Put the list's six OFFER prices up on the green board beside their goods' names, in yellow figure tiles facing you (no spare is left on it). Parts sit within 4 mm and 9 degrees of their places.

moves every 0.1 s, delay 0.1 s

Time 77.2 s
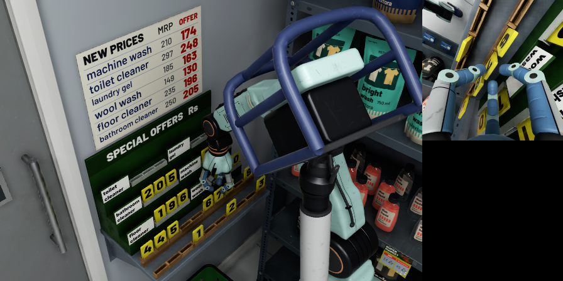C539 R508751504501600499427501568025t500479646i518511647m482510647e550631453

R500509500
R500506500t500504500i496497500m505497500
R500503500t500504500i495497500m505497500
Rt500504500m505497500
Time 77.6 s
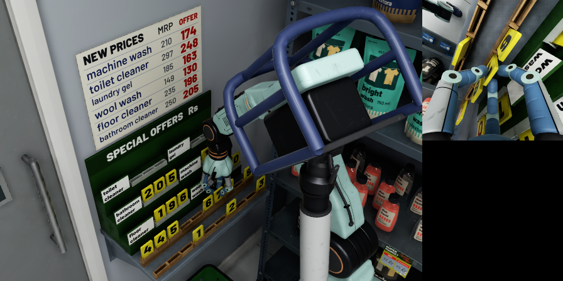C539 R508754504501600499427501568016t500484646i514508647m487508647e548632455

Rt500504501i495498500m505497500
Rt500500501i495497499m505497499
Ri495497499m501500499
R500499500t500499499i495497500
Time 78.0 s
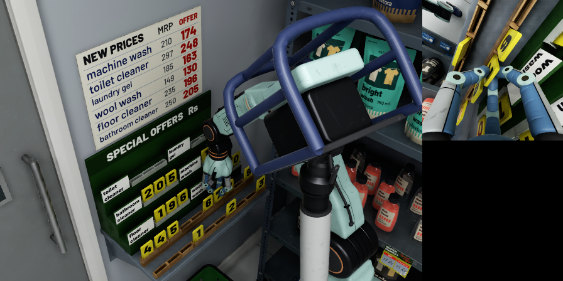C539 R508754504501600499427501568007t500485648i509505647m491505647e548632455

R500493500i496497500
R500485501t500506498i497498498m504497498
R500472504t500512495i491494493m511493494
R501461509t500516492i486491488m517490489
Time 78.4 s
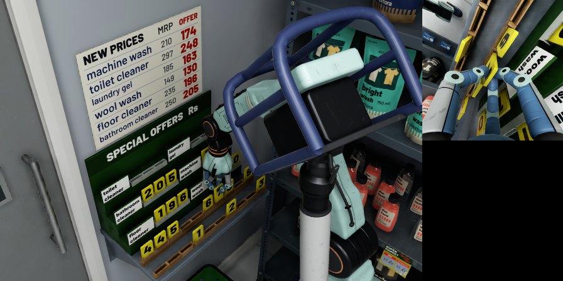C539 R508750504501600499427501568005t500486647i506504647m492505646e550631454

R502455518t500515492i485489488m516490489
R502456525
R501459531t500514493i485490489
R500461535m515490490
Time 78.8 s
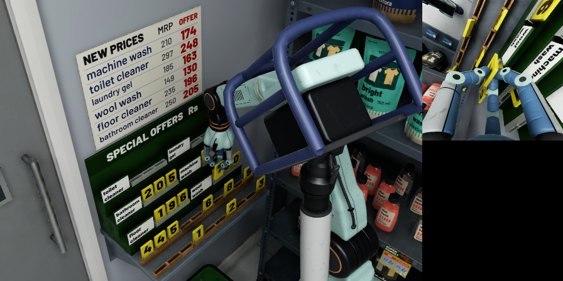C539 R508731513500600499427501569002t500487646i505504646m494504645e554628451

R500463538
R500468538
R498478537501500500500
R497491534
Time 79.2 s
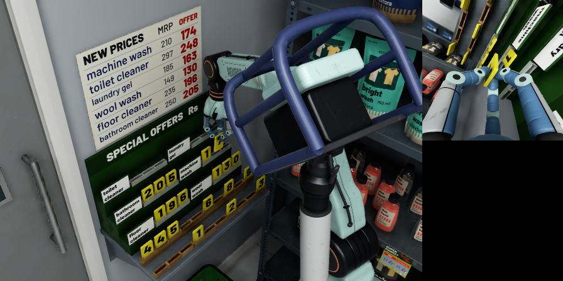C539 R508715529500600499427501569002t500487646i505504646m494504645e553631457

R496509526
R496524519
R496532511
R497532505
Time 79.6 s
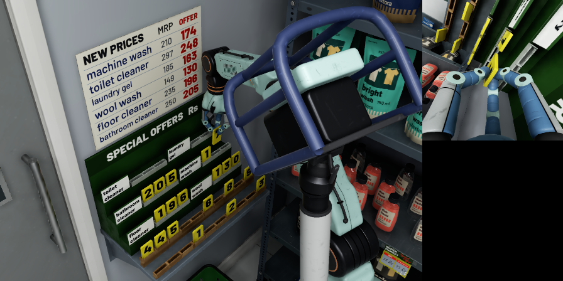C539 R506721540501600499427501569002t500487646i505504646m494504645e549638466

R499524501
R500514500
R501507499
R500502500
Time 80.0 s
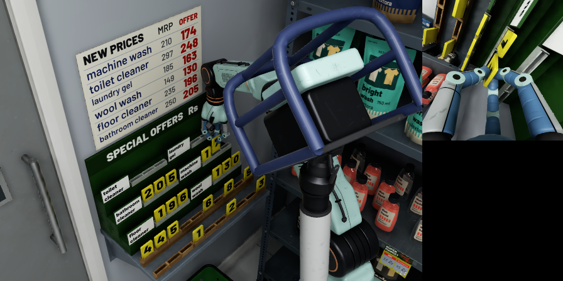C539 R506730540501600499427501569002t500487646i505504646m494504645e548641469

hold
R500500500
hold
R500502499502501499500
R499504499503503498500
R499506499
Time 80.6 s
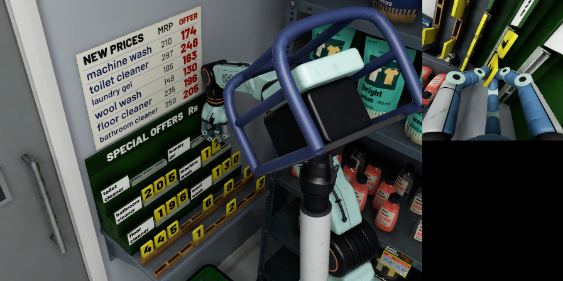C539 R506730540501600501428500569002t500487646i505504646m494504645e548640469

R500508500
R500510500
R500509500t500511495i488493492m512493492
R500505500t500504499i496497498m504497498
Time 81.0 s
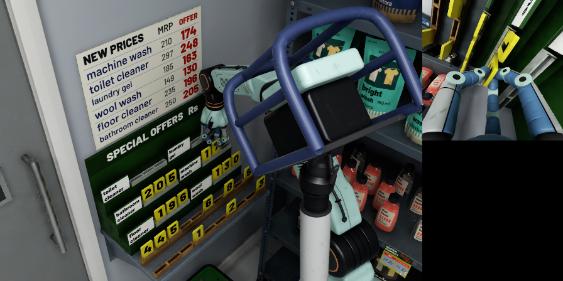C539 R506734540502600502429500570002t500487646i505504646m494504645e547641469

Rt500499500i501500500m499500500
Rt500497500i503501500m497501500
Rt500495499i504502499m496502499
Rt500495499i507504500m494503500
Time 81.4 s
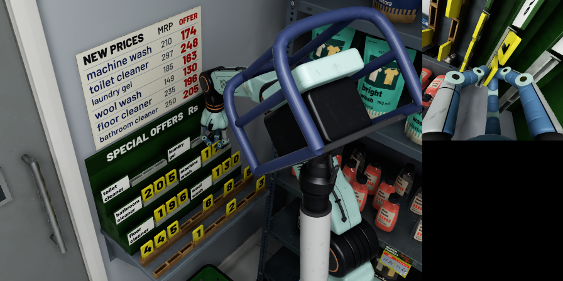C539 R506735540502600502429500570006t500485647i507505646m492505646e547641469

Rt500497500i507504501m494503501
Rt500501500i505502501
R500499500t500498500i506503500m494503501
R500493500t500498500i504502500
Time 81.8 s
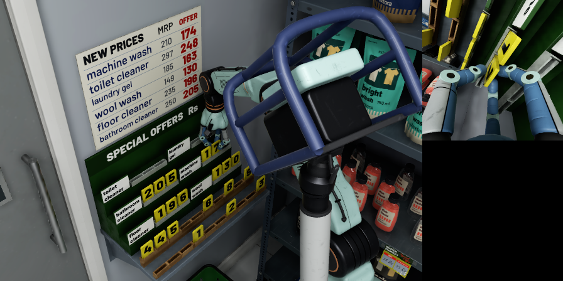C539 R506735540502600502429500570018t500481647i514509646m487508646e547641469

R500486499
R497482495
R493483488
R486489475499500500500
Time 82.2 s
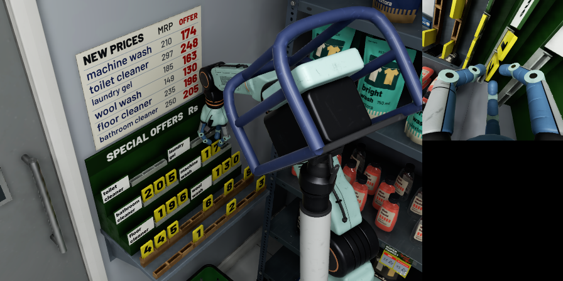C539 R505730539502600502429500570026t500479647i518510646m482511647e547640467

R480496462
R477502455
R476506452499499500500
R475508452
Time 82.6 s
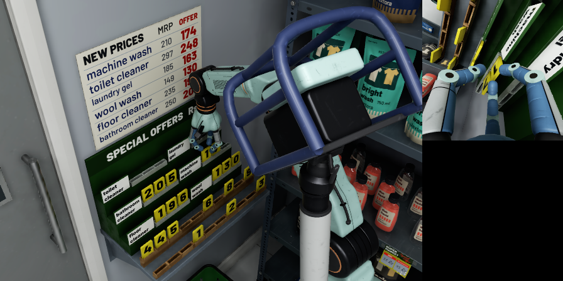C539 R498728524502600502429500570026t500479647i518510646m482511647e547635459

R475509452
R476509453499500501500
R476509453
R476510453
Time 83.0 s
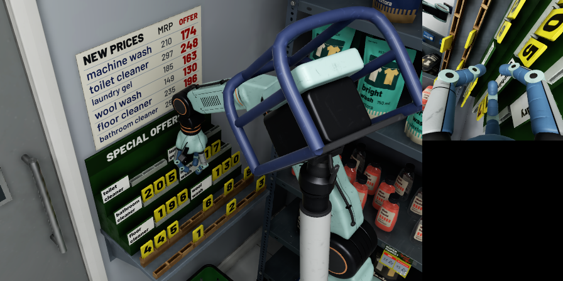C539 R487731503502600502428500570026t500479647i518510646m482511647e545632450

R475511454498499500500
R475512453
R476513453
R476514454499500501500
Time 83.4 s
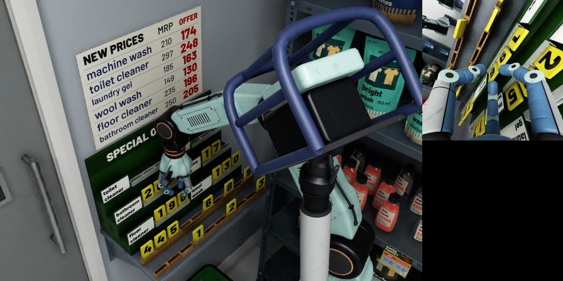C539 R477736483502600500428501569026t500479647i518510646m482511647e542631445

R477515457
R481517463499499501500
R486517472
R492514484
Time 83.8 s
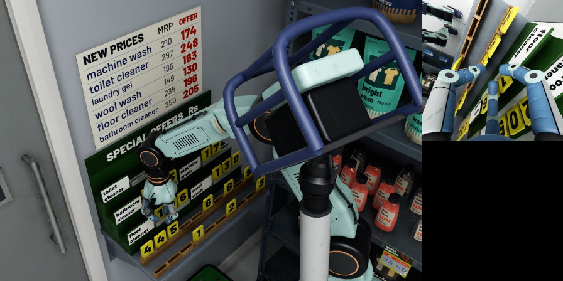C539 R467743464502600500427501569026t500479647i518510646m482511647e536633440

R496511493
R499506498
hold
hold
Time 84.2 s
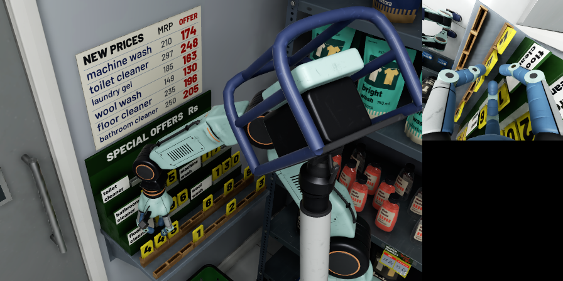C539 R465748459501600500427501569026t500479647i518510646m482511647e533635440

R500506501
R500512501
R500513500
R500511500t500505500i496498500m504497500
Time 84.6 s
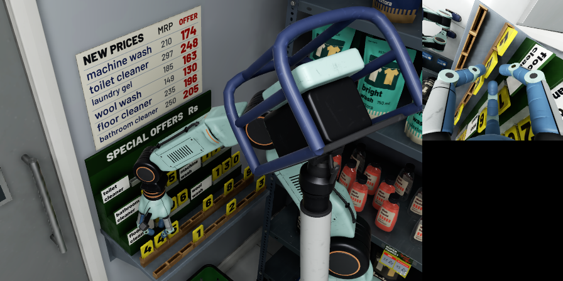C539 R465750459501600500427501568026t500479647i518510646m482511647e532636440

R500509500
R501506500t500505500i496497500m504497500
Rt500505500i496497500m505497500
Rt500505500i496497500m505498500
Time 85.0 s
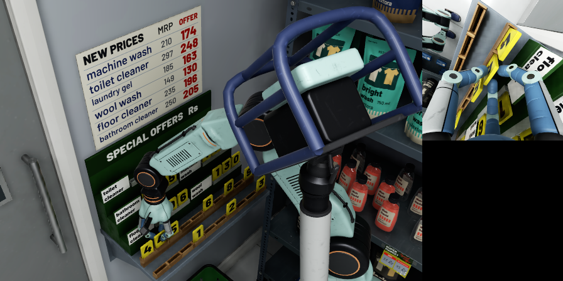C539 R465754459501600500427501568017t500484647i514509647m485508647e530637441

Rt500505500i496498500m505497500
Rt500500499i498499500m505497500
Rt500499499i500500499m505496499
R499499500m506496499
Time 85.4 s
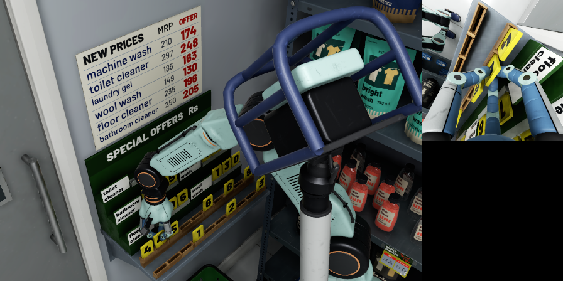C539 R465754459501600500427501568009t500487647i511507647m490507648e530637441

R499494500t500507497i493496496m506496496
R500485500t500514494i487492493m510493492
R501471501t500517492i483490490m514490489
R501460503i487490492
